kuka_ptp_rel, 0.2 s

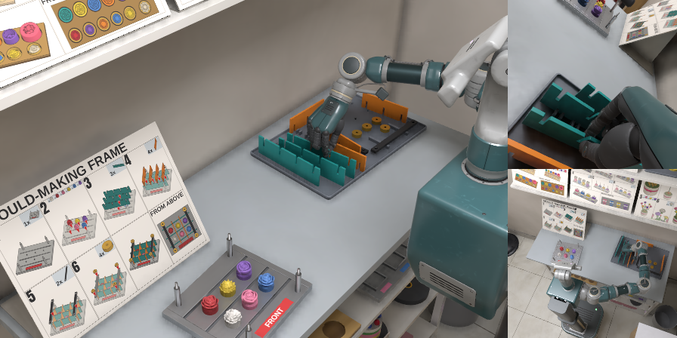R joints 76 61 -82 80 121 -74 -77, 538 -260 53, 0 3 -100, 2 100 3, 0, tips 15 36 125, 16 53 126, 6 44 75, -10 40 66, -21 39 59. Torso joints 668. Base. Camera -220 868 1034, 53 -59 -61, -75 -66 -1

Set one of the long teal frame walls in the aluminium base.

PTP_REL {A1 0.37, A2 0.08, A3 0.19, A4 0.18, A5 -0.01, A6 -0.40, A7 0.39}
SET_thumb({thumb_x 0.5, thumb_y 2.6, thumb_z -0.9})
SET_index({index_x 0.6, index_y -2.4, index_z -0.6})
SET_middle({middle_x 0.1, middle_y -0.1, middle_z -2.0})
SET_ring({ring_x 0.0, ring_y 0.3, ring_z -2.5})
SET_little({little_x 0.5, little_y 0.1, little_z -2.5})
